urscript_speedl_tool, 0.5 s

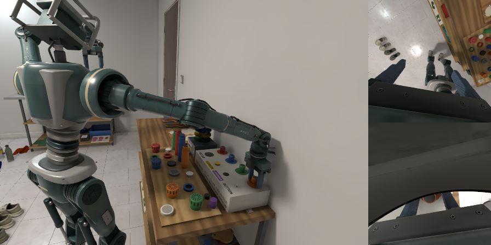R 330 488 687, 7 100 2, 29 0 -96, 49. L -524 80 1142, 0 100 0, 90 0 -44, 110. Base. Camera 583, 2 32 95, 100 -5 0

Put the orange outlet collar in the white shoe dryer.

speedl(in_tool([0.000, 0.001, 0.001, 0.00, 0.00, 0.00]), a=5) # right
rq_move(108) # right
speedl(in_tool([0.000, 0.000, 0.000, 0.00, 0.00, 0.00]), a=5) # left
rq_move(0) # left
set_base([0.000, 0.000, 0.000])
